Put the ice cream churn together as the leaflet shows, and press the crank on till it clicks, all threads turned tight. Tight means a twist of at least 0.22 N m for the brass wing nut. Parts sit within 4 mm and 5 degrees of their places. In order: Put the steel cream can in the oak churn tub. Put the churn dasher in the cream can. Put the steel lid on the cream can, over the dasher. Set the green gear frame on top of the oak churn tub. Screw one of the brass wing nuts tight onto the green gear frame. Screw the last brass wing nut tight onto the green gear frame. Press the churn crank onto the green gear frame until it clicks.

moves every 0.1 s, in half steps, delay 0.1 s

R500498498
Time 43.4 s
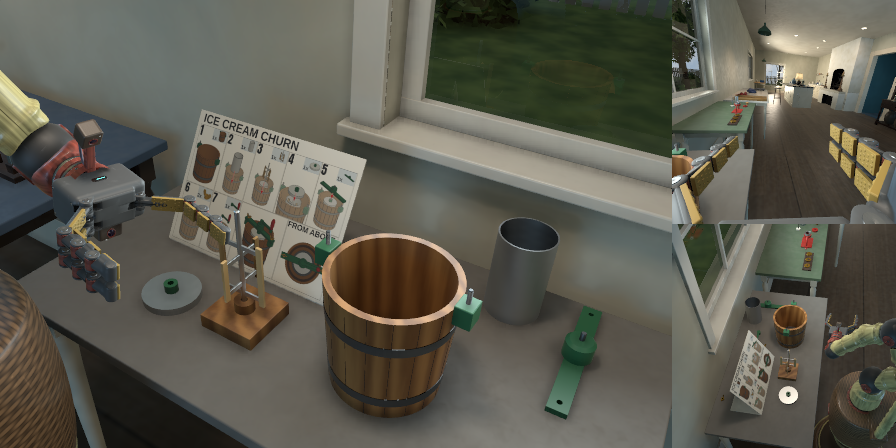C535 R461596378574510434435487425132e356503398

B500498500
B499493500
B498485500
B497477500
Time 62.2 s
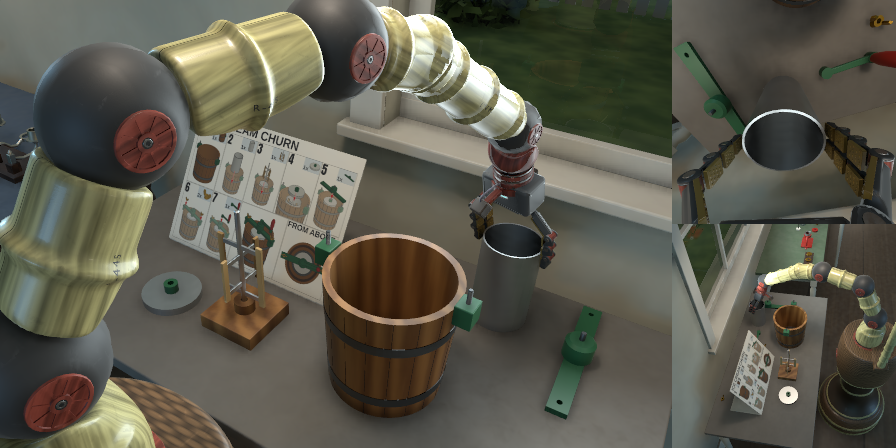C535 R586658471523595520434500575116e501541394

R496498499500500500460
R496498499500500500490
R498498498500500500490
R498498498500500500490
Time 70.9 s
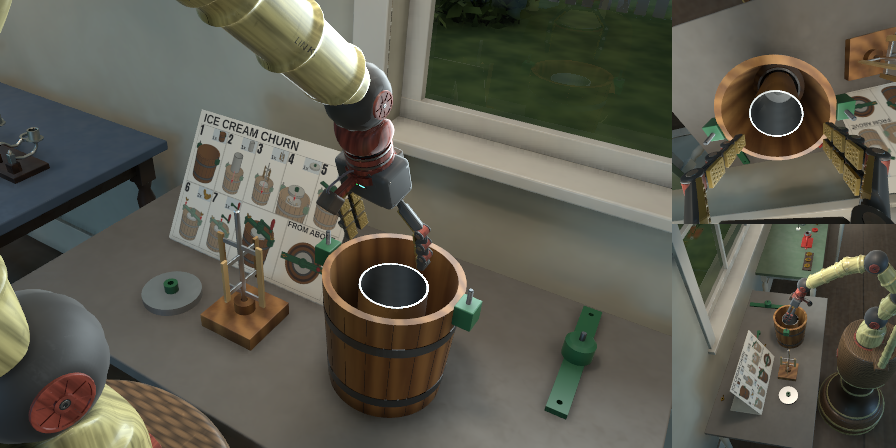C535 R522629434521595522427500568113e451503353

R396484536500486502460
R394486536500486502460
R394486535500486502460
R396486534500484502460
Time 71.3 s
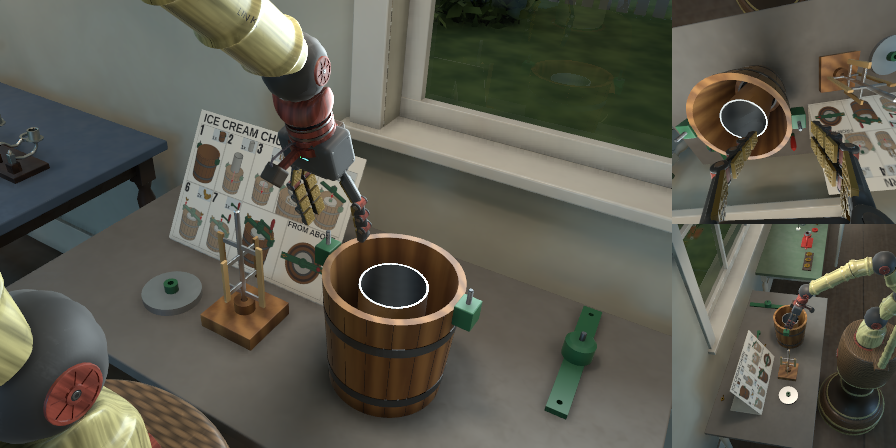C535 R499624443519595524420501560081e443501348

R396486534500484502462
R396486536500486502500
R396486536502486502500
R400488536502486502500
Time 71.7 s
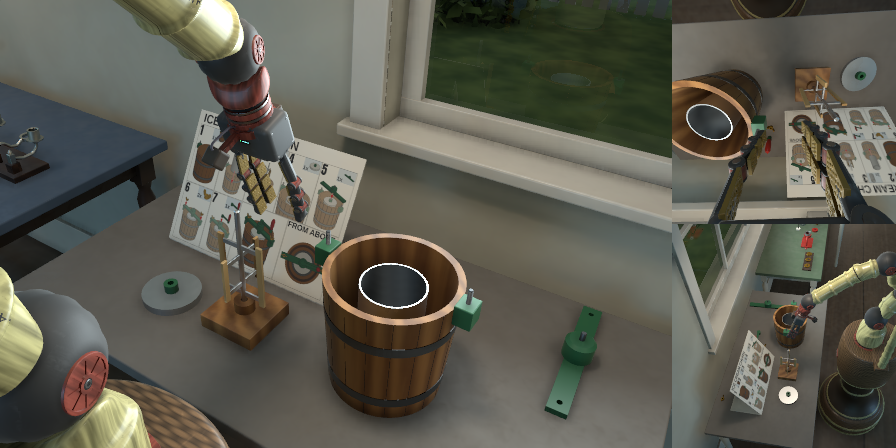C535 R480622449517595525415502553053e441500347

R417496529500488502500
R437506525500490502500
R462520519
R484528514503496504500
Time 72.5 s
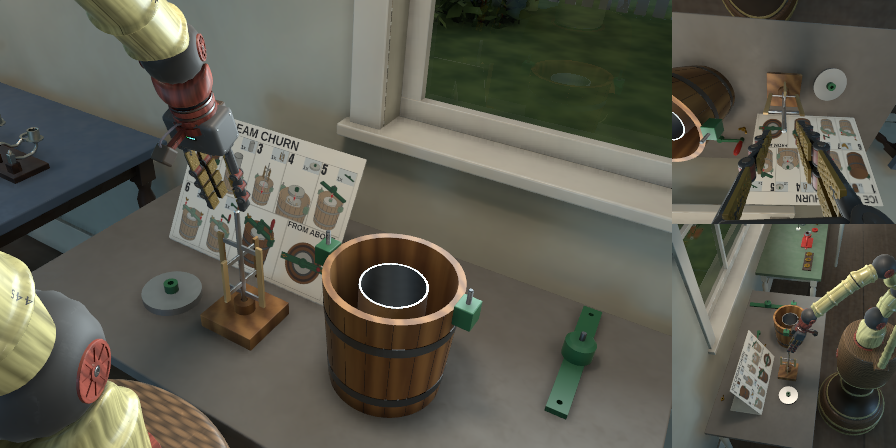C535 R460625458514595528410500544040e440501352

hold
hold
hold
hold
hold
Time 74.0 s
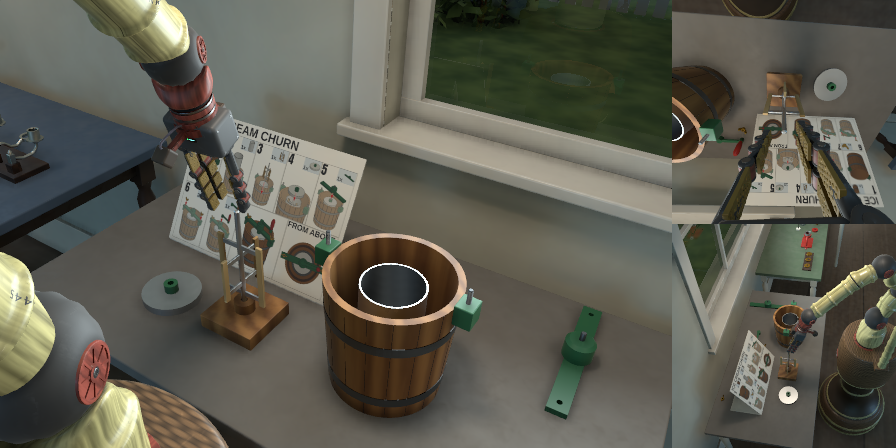C535 R460627459514595527410501544040e440501353

R510552513
R508544511
R505532507
R504522503
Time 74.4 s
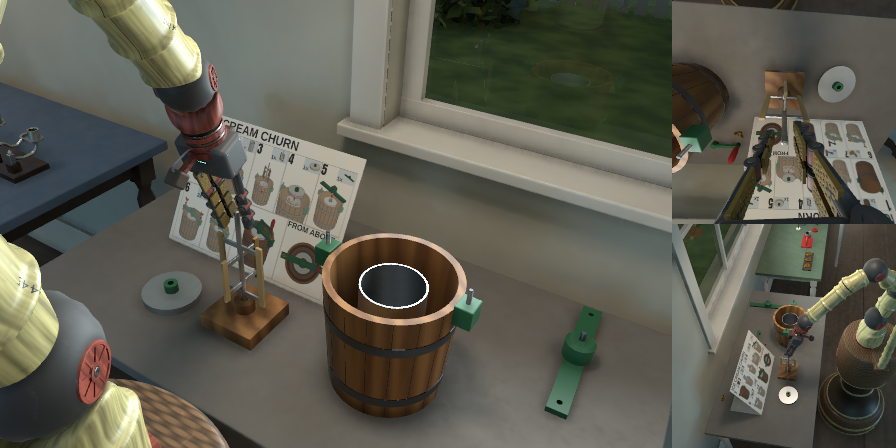C535 R462638462514595527410501544030e441505362

R502520502
R502512502
hold
hold
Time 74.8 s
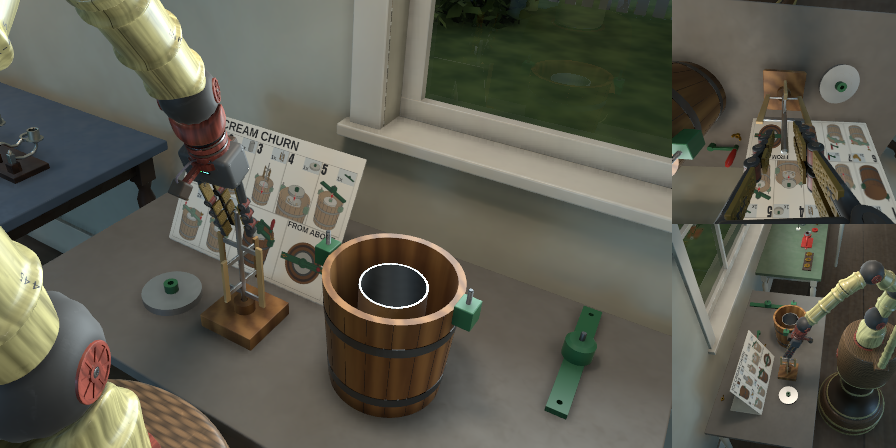C535 R463642463514595527410501544030e442507366

R499494496502498500470
hold
R502496498500500500500
R502498498
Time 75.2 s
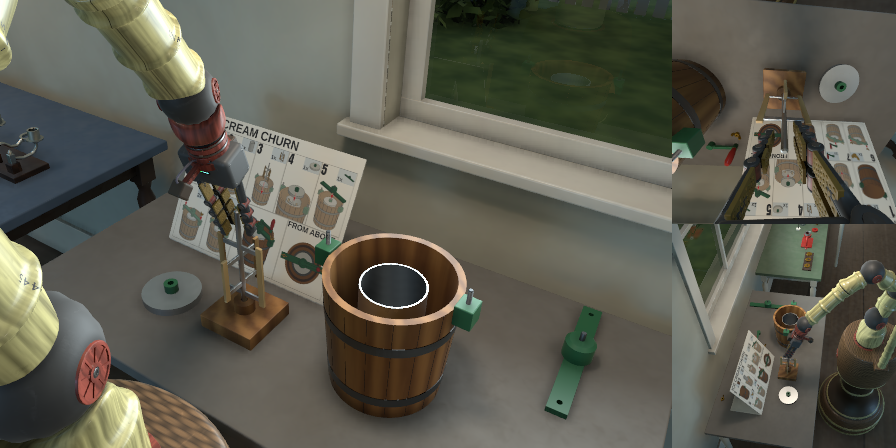C535 R463642463514595528410500543030e442506365

hold
hold
hold
hold
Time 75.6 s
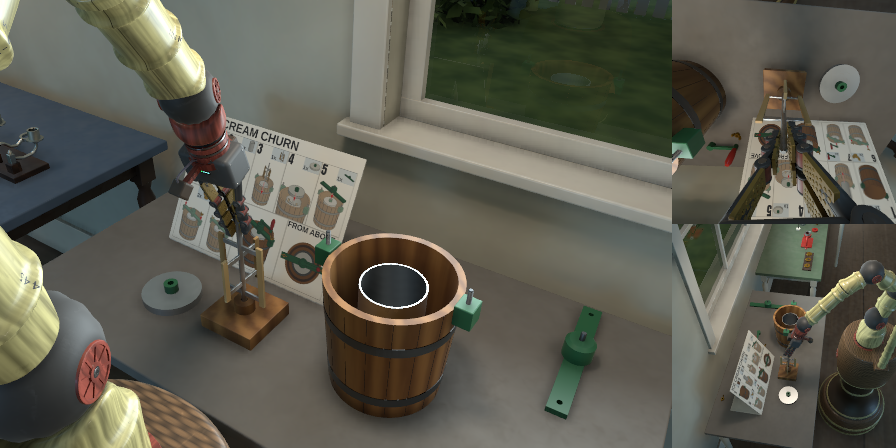C535 R463642463514595528410501544010e442506366

hold
hold
hold
hold
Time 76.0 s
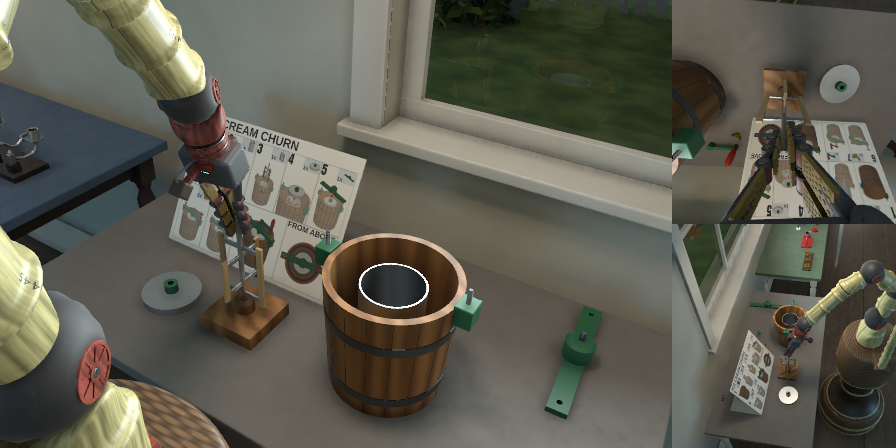C535 R463642463514595528410501544009e442506366

hold
hold
R502470498
R502442498
R511410492
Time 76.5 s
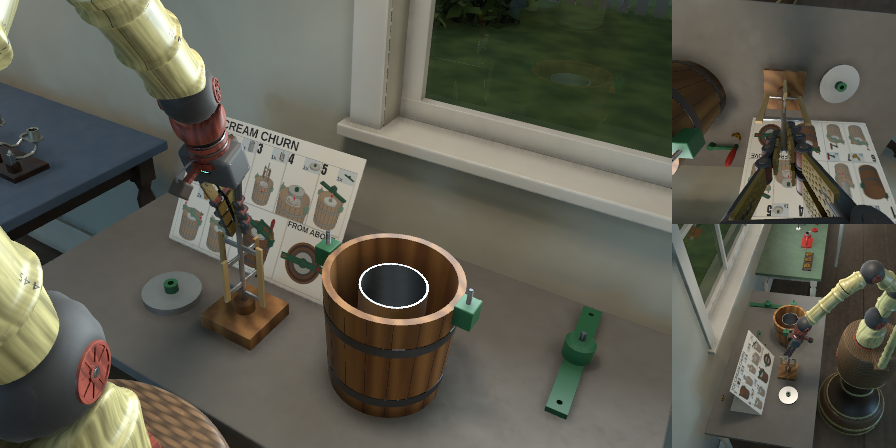C535 R463640463514595528410500544009e442506365

R522396485
R532388482
R538390481
R540392481
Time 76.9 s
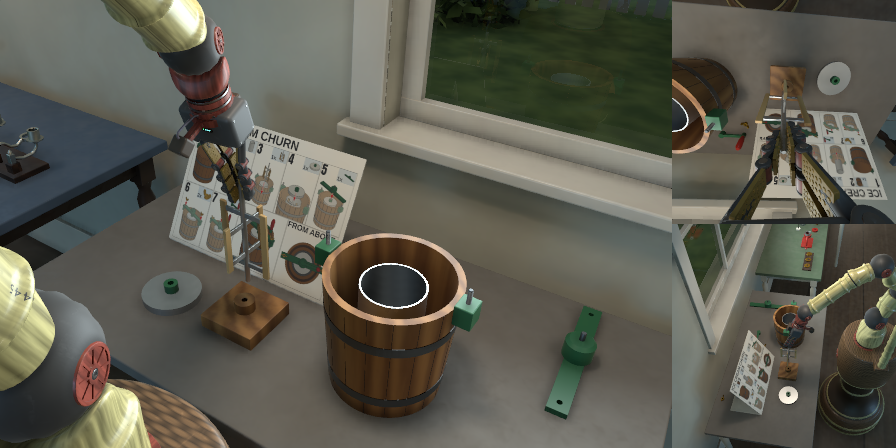C535 R466621461514595528410500543009e441500353

R540392481500502500500
R543394478
R547396475
R557404470500502498500
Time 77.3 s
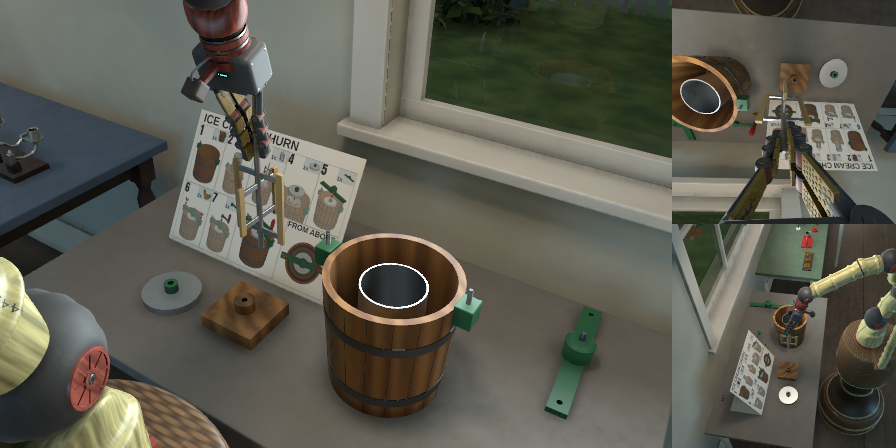C535 R476596457513595528410500544008e439494341

R568416465
R585440458
R597464453500502498500
R602484448
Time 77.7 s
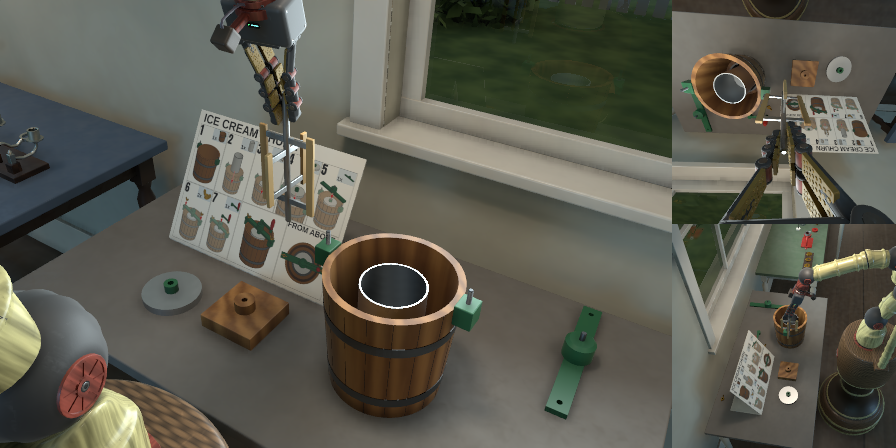C535 R488582451514595528410500544008e438493338

R602494448500504498500
R602506448
R600516448
R594526451500502498500
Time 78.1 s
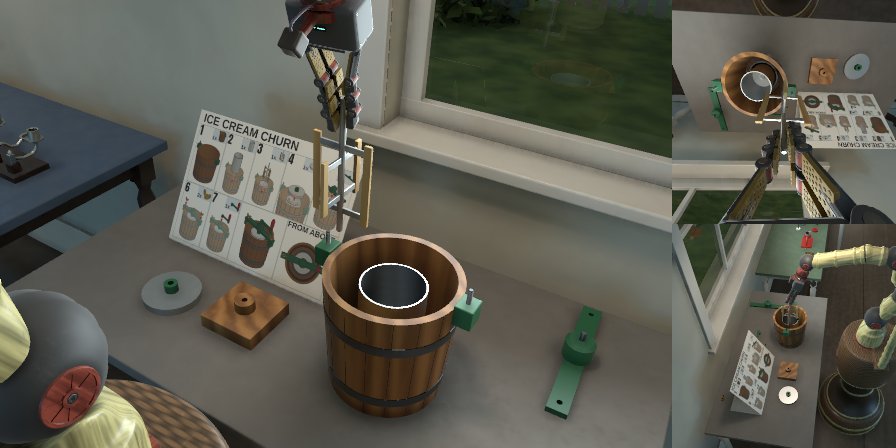C535 R511582440514595528411499546008e439493340

R583532457
R560536468
R536536479
R515538490
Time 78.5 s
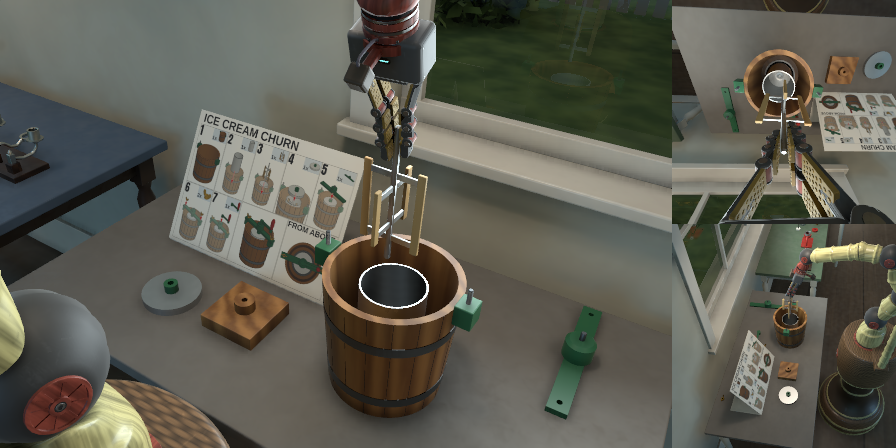C535 R526588433514595528411499546008e443493343

R503534496
R500518498
R498504498
hold
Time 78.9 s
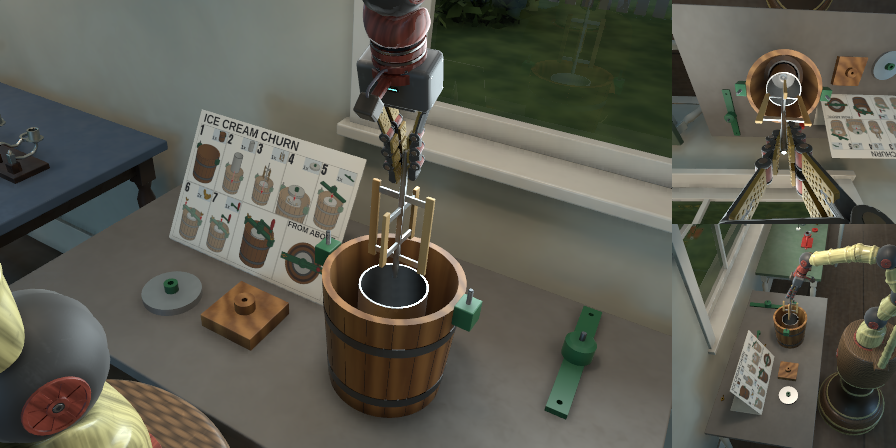C535 R528595432515595528412500547008e445494345

hold
hold
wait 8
R498514498
R498534498
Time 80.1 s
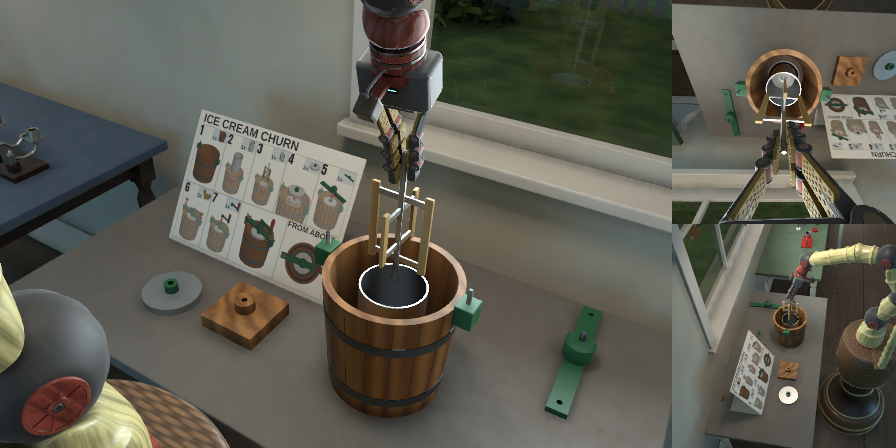C535 R528596432515595528412500547008e445494345

R498552498
R500556498
R499568496
R499576496
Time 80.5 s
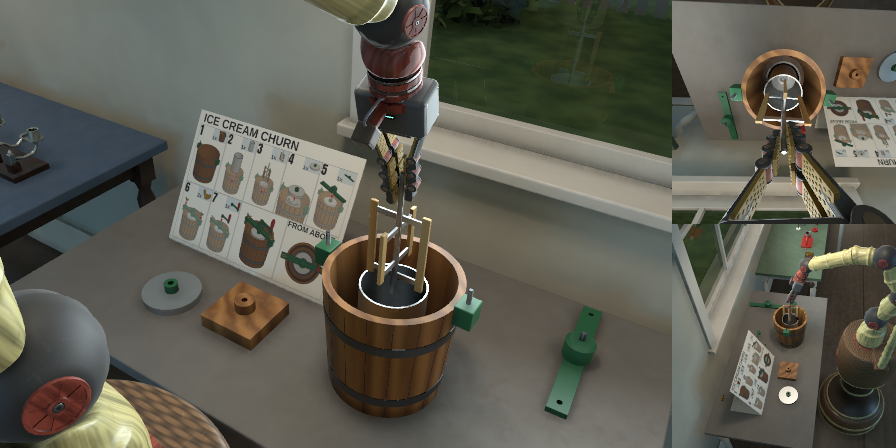C535 R528606432515595528412500547008e448496347

R499582496
R500582498
R500580498
R497576496
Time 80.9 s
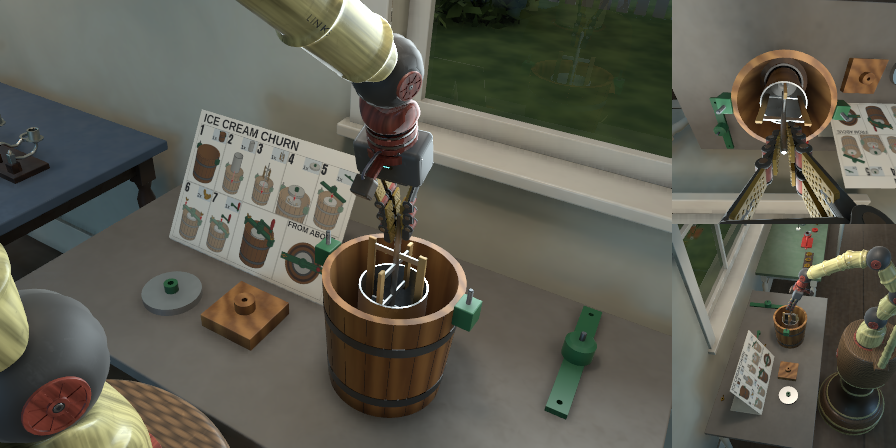C535 R528623432515595528412500547008e453500353

R497560496
R497544496
R500530498
R500524498
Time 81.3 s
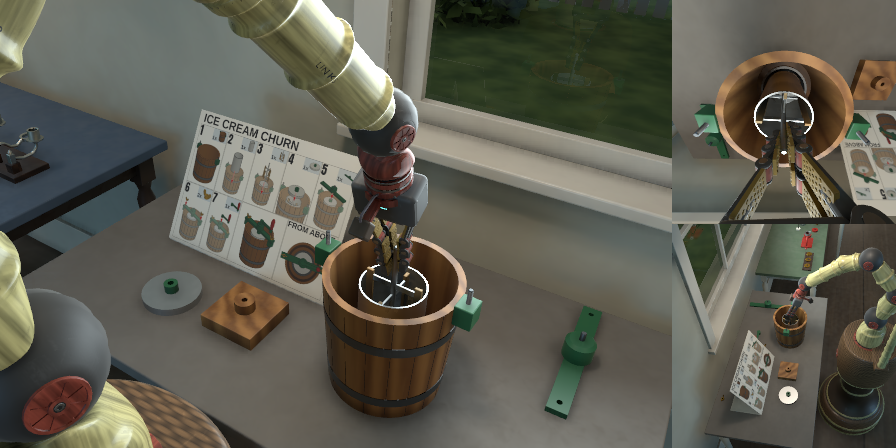C535 R528637432515595528412500547008e458504357

R500520498
R500518498
R498510498
hold
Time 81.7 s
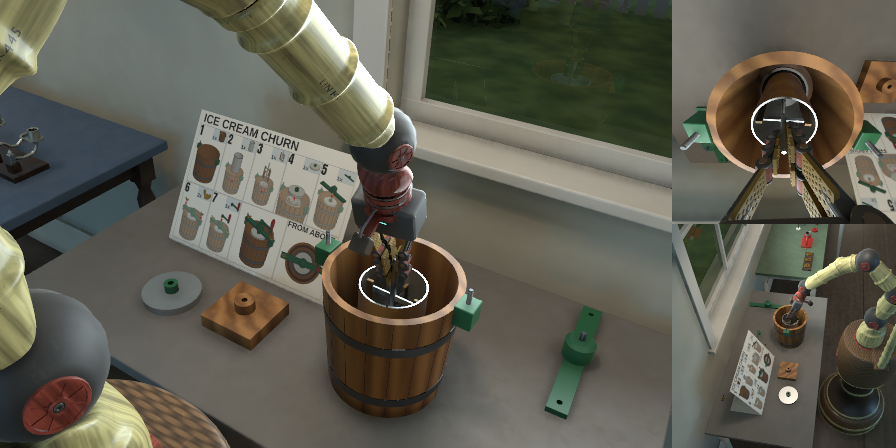C535 R528643432515595528412500547008e461506360

hold
R500496498500500500531
R500498498
hold
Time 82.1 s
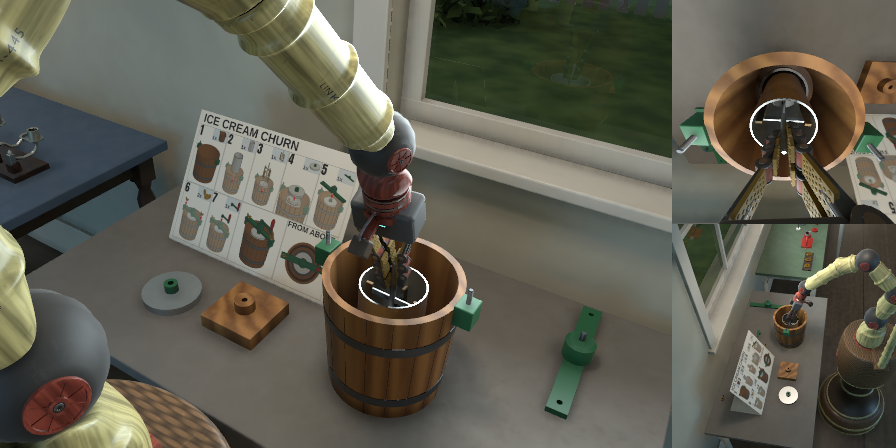C535 R528643432515595528412500547009e461506360

hold
hold
hold
hold
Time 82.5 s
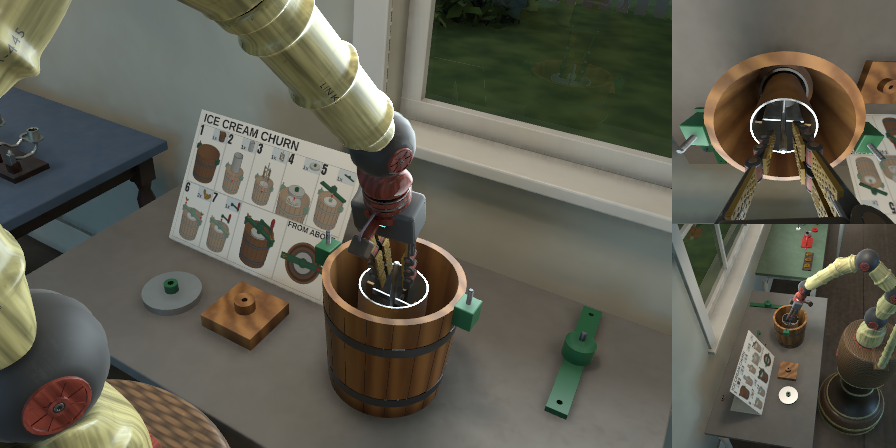C535 R528643432515595528412500547032e461506360

hold
hold
hold
hold
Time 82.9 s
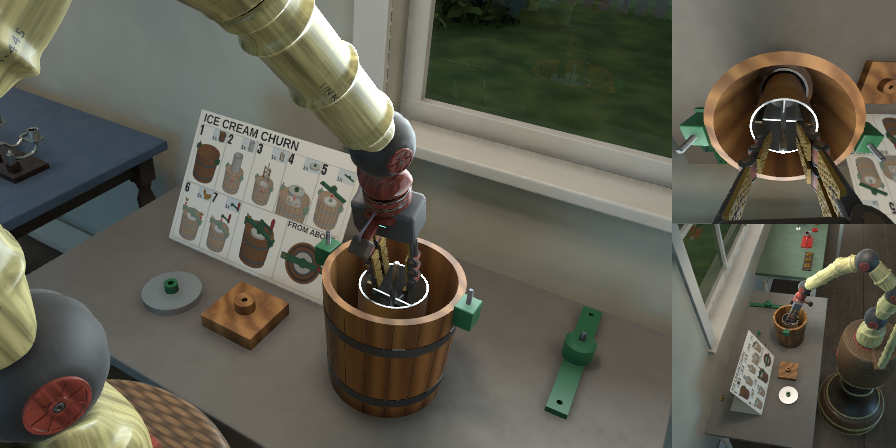C535 R528643432515595528412500547040e461506360

R500470498
R498442498500500500512
R486414502500502500500
R469412508
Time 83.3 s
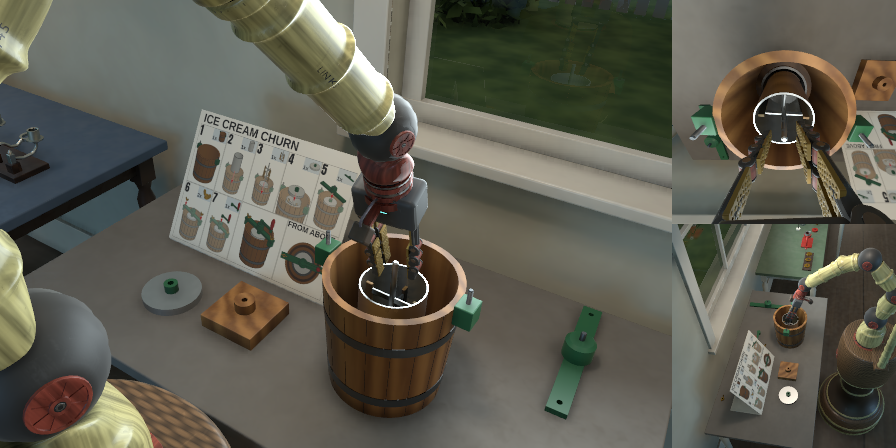C535 R527633432515595528412500547040e457502356

R438434520500502500500
R410466532500504500500
R394488540498506502500
R393492543498506502500
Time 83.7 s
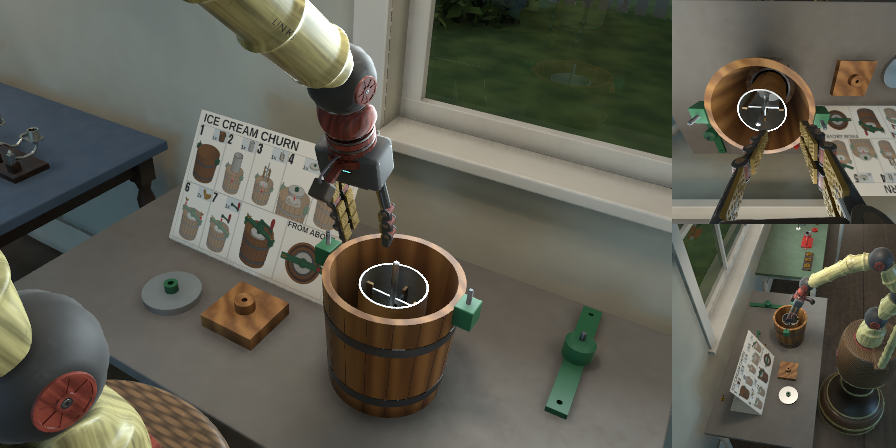C535 R513624437516595527413501549052e449499351

R392496541500504502500
R392496539500504502500
R392506537501504504500
R394516538501504504500
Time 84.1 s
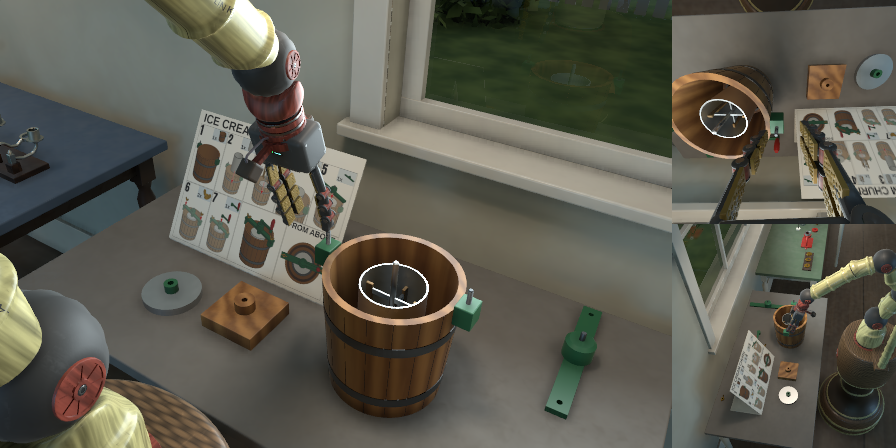C535 R491624446517595525415502553052e444497350

R398530538501504504500
R402540537500504502500
R404550535500504502500
R406554533501504504500
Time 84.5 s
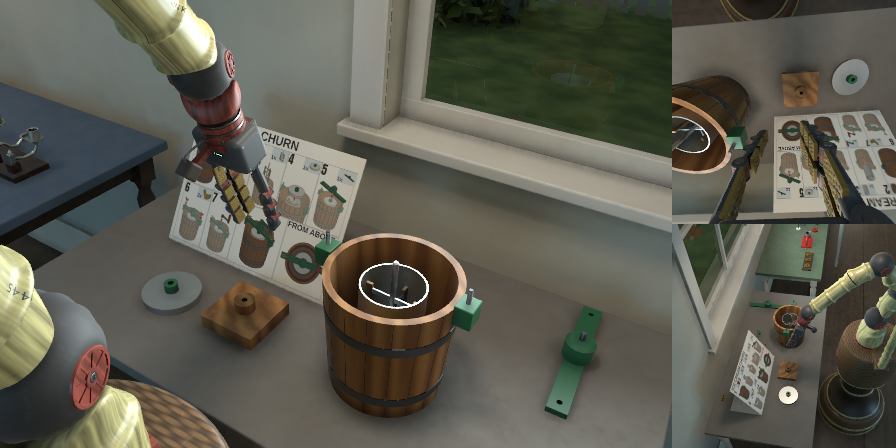C535 R467633455518595524417502556052e441500358

R408556533501504504500
R408558533501504504500
R408560533500504502500
R408560533500504502500
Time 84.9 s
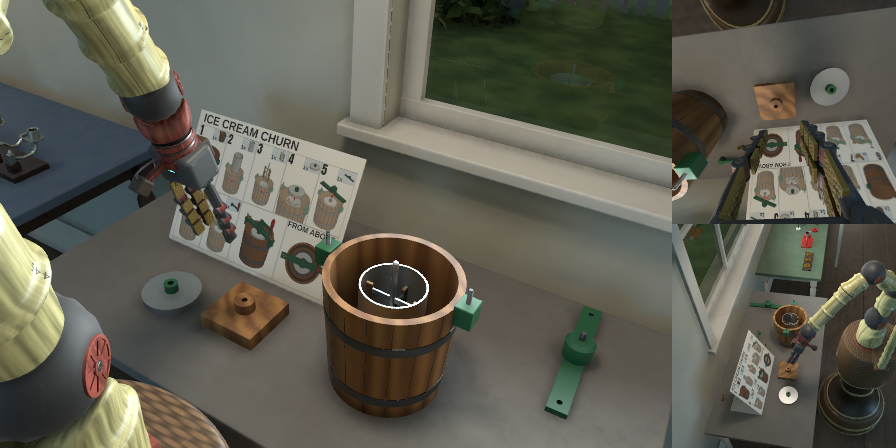C535 R448645462518596522419502559052e437506370

R408560533500504502500
R409560530501504504500
R415556530
R423552527500502502500
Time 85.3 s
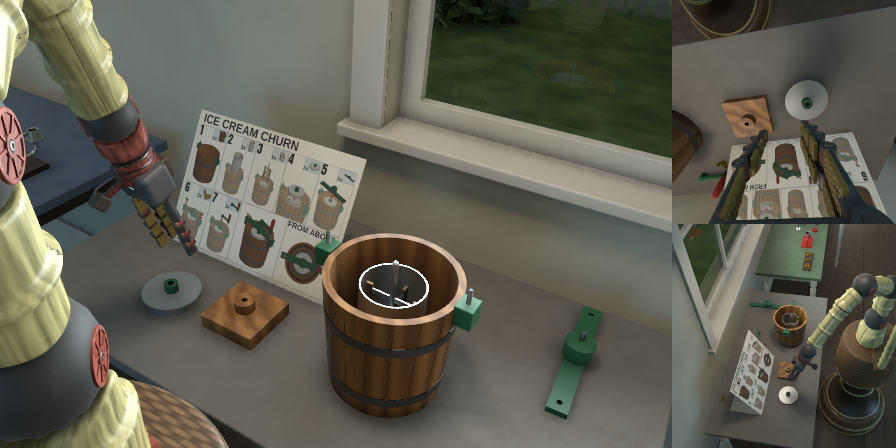C535 R431656468519596521421502562052e432513380

R440548522502502502500
R460544516502502502500
R481542511
R493538511
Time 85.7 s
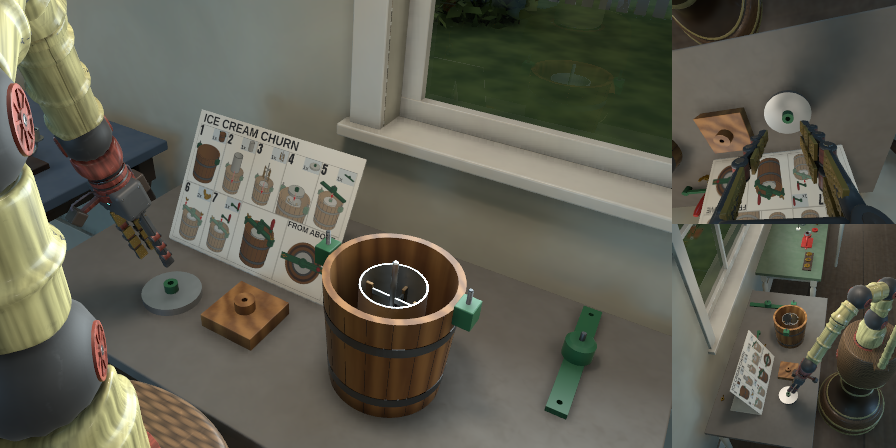C535 R420666473519596521422502563052e425521389

R501524504500500502500
hold
hold
hold
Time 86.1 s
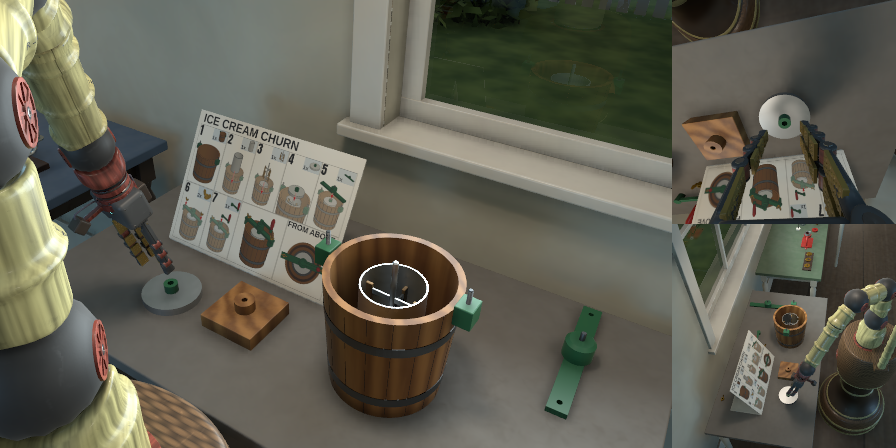C535 R420671474519596521422501563052e424524393

hold
R500498500
hold
hold
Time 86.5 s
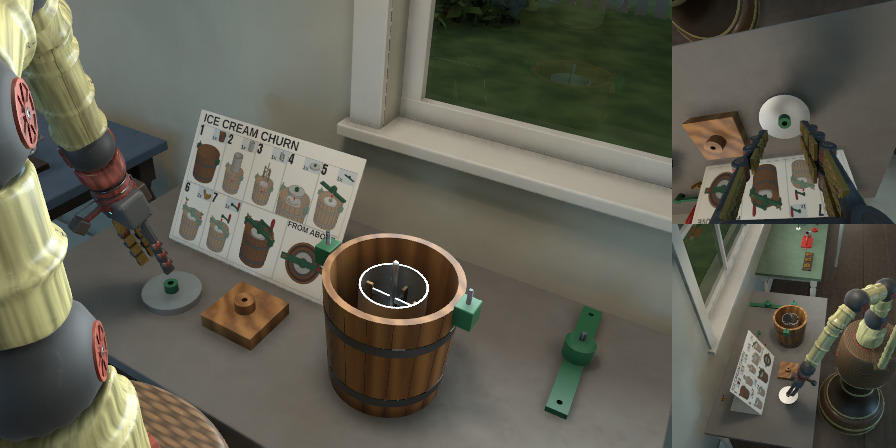C535 R420671474518596521422501563052e424524393

hold
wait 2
R504512501500500500496
R507530505
R511546507
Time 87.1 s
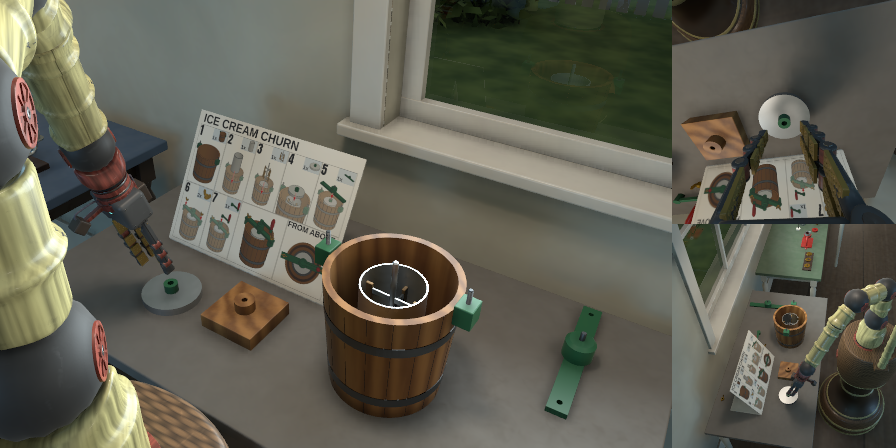C535 R420672475518596521422501563052e424525394

R510550511502500502500
R509542507
R507530505
R506522501
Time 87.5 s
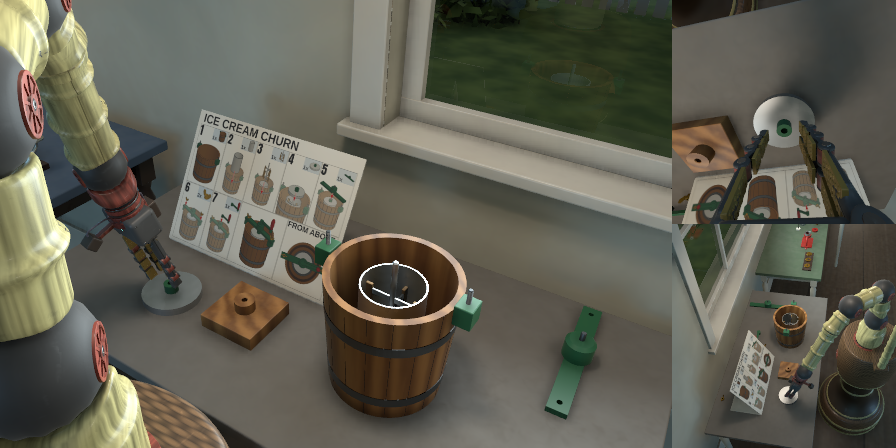C535 R422682477518596521422501563048e424532400

R504518503
R502510502
hold
hold
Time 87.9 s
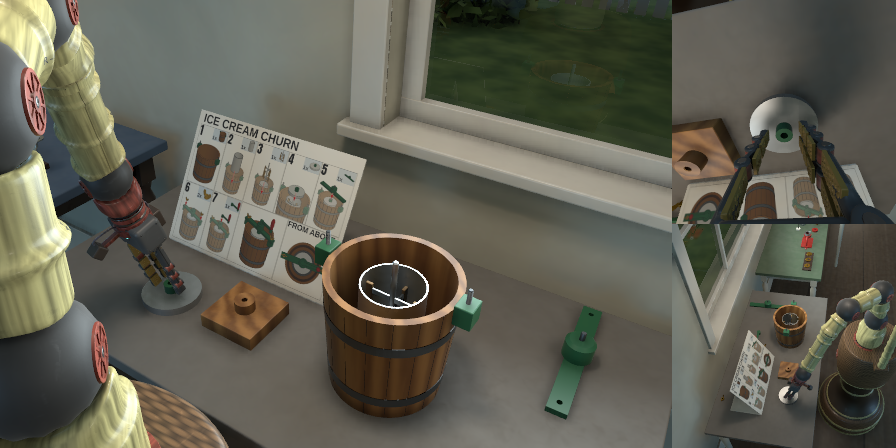C535 R423687478518596521422500563048e424535402

R501496496500500500460
R502496498500500500460
R502496498500500500460
hold
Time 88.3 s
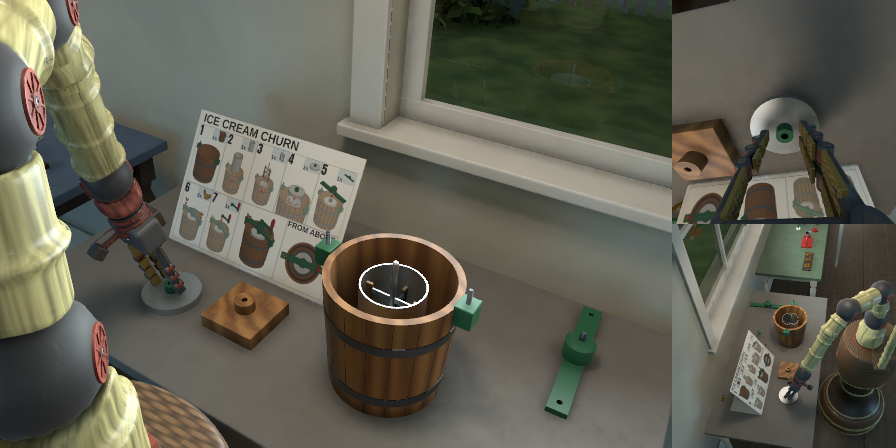C535 R423687478518596522422500563046e424535402

R500498498500500500460
R500496498500500500463
hold
hold
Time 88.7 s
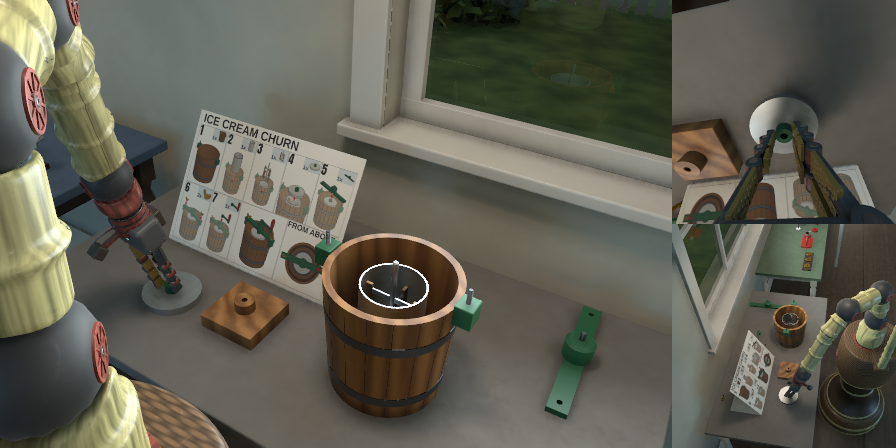C535 R423687478518596521422501563027e424535402

hold
hold
hold
hold
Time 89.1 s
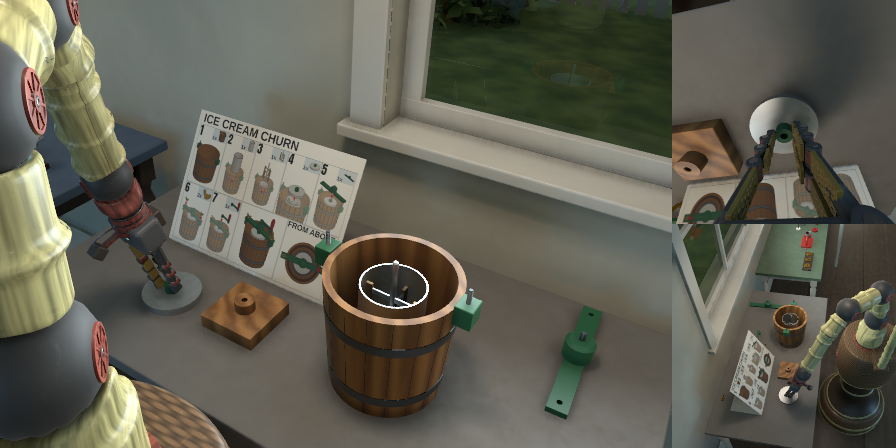C535 R423687478518596521422501563026e424535402

hold
hold
R502496498
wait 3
R502470498
R507442495
R526418486
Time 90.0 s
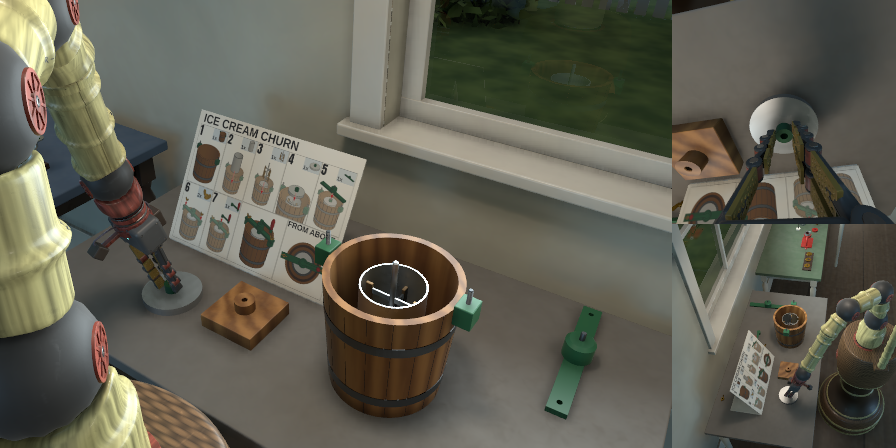C535 R423685478518596521422501563026e424534401

R547412475
R562410469500502500500
R568412469
R568416467
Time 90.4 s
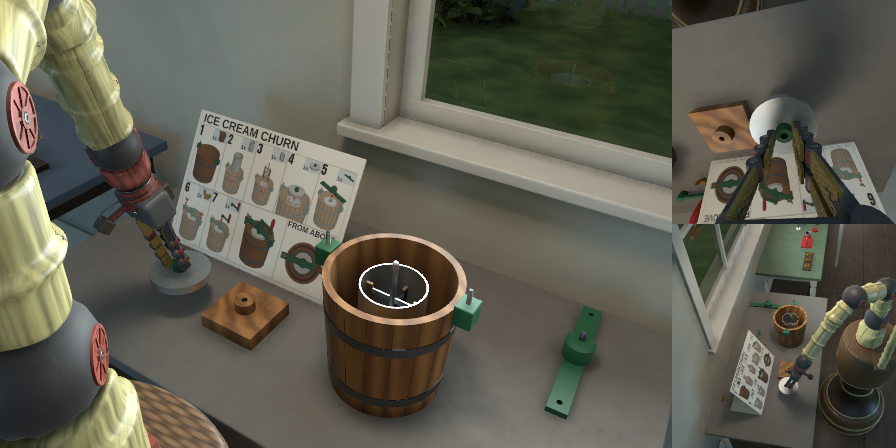C535 R433666473517596522422499563026e432518388

R568416469498502498500
R568416467498504498500
R570414466
R570414466
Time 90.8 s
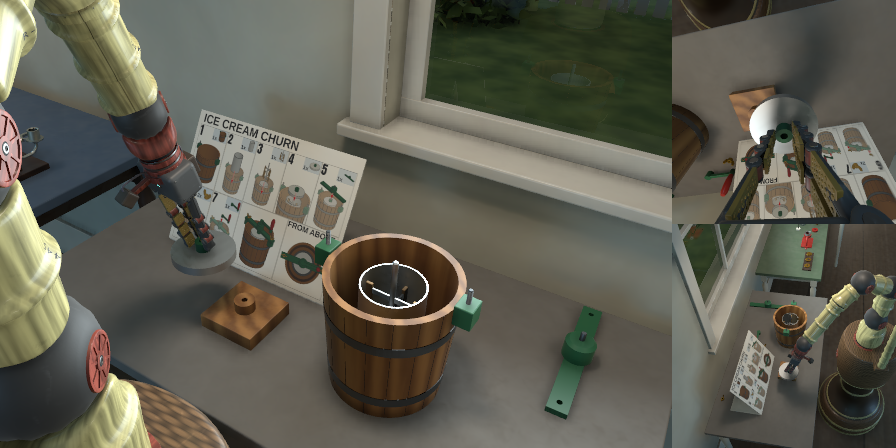C535 R445651468518596521423500564026e437510379

R570414466500502500500
R570416466
R570416466500502498500
R574420464
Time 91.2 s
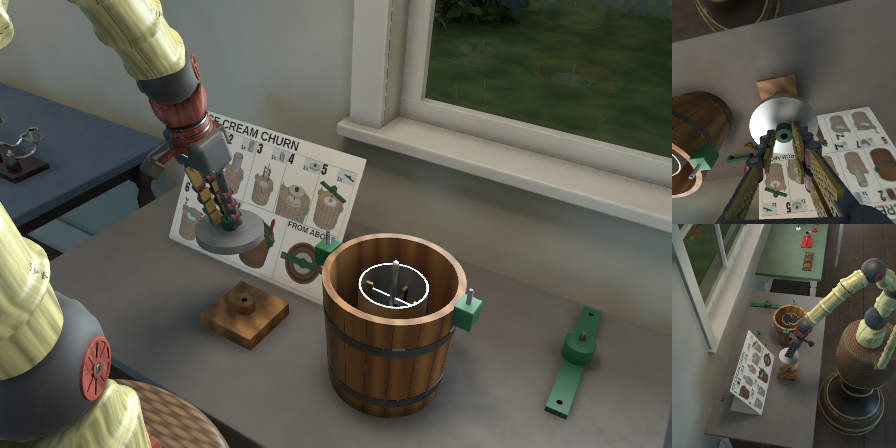C535 R460634461517596522424499565026e441502364

R578428463498504498500
R587446460
R595464457
R601480452500502498500
